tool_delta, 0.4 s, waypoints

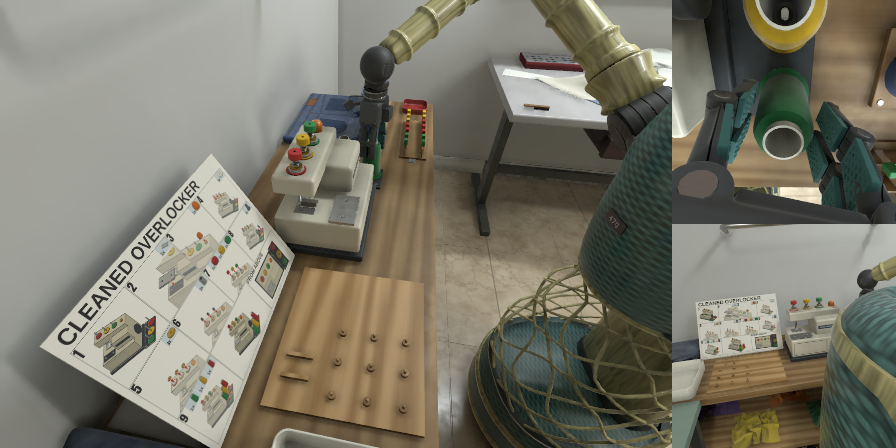R 105 525 930, 1 100 0, 46 0 89, 57. Base. Camera 617, 0 66 75, 100 0 0

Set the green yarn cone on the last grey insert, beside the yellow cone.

R498501458501500499500 B500500500
